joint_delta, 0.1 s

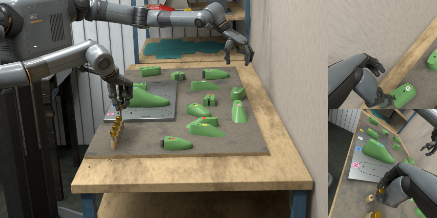R joints 39 49 -44 114 83 -69 -33, 493 -49 102, 0 0 -100, 0 100 0, 9, tips 16 34 124, 25 60 125, 6 58 124, -13 40 61. L joints 47 61 -37 71 55 -61 30, 720 454 169, 0 0 -100, -97 -22 0, 60, tips 16 -9 123, 27 -85 125, 6 -85 124, -13 -40 66. Torso joints 715. Base. Camera 1510 -1319 634, -52 79 -32, 84 53 -4

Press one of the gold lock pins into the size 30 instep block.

R538498521526531461532491t502515495i499490496m500494497r500500497 L500500500499500501499500t500501500i500500500m500500500r500500500 B500500500
